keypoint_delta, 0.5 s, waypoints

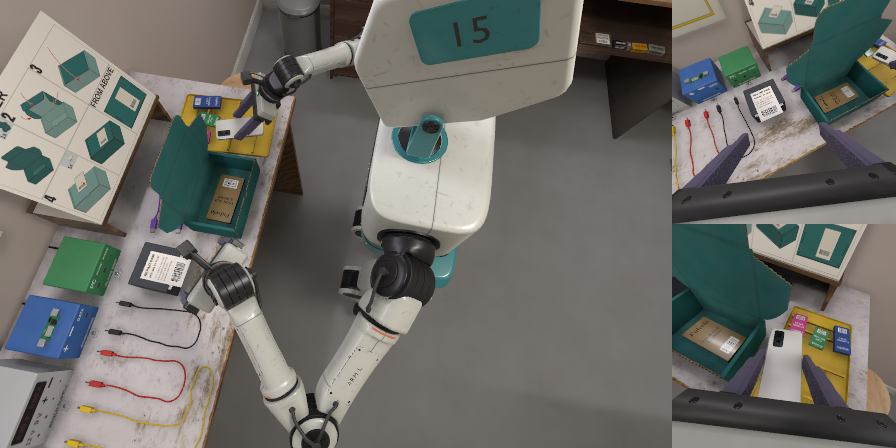R -279 885 619, -66 75 -9, -14 0 99, 67. L -288 784 161, -48 83 28, 50 0 87, 128. Base. Camera 1792, 1 94 33, 100 -2 0

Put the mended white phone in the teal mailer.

R481485490574500446498500392 L500500500501500500500500500 B500500500
